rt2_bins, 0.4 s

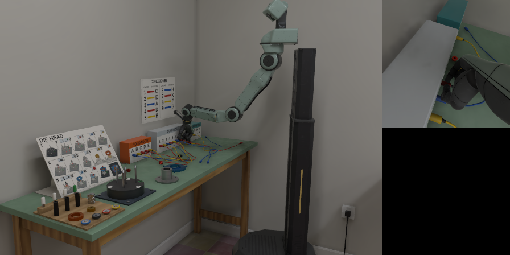R 695 -245 42, 45 15 -88, -39 -86 -34, 0, tips 21 43 128, 25 68 131, 8 54 76, -13 52 67. Base. Camera 202 2208 586, 16 -97 -18, -99 -16 0

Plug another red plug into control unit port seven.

0 133 126 129 128 128 128 255 128 128 128 128 128 128 128 128 128 128 128 128 128 128 128
